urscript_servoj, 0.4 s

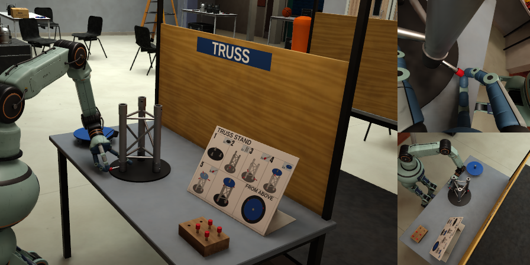R joints -23 60 91 -45 71 -114, 388 13 753, -22 -79 -57, -97 18 13, 71, tips 0 -111 128, 8 5 147, -8 5 147. Torso joints 258. Base. Camera -548 -1309 1484, 70 63 -33, 68 -73 6
servoj([-0.4003, 1.0463, 1.5943, -0.7926, 1.2474, -1.9902])
rq_move(127)
set_thumb([0.000, -0.111, 0.128])
set_index([0.008, 0.005, 0.147])
set_middle([-0.008, 0.005, 0.147])
set_torso([0.258])
set_base([0.000, 0.000, 0.0000])

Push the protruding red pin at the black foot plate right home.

servoj([-0.3954, 1.0484, 1.5914, -0.7967, 1.2460, -1.9923])
rq_move(175)
set_thumb([0.000, -0.077, 0.146])
set_index([0.003, 0.002, 0.147])
set_middle([-0.004, 0.002, 0.147])
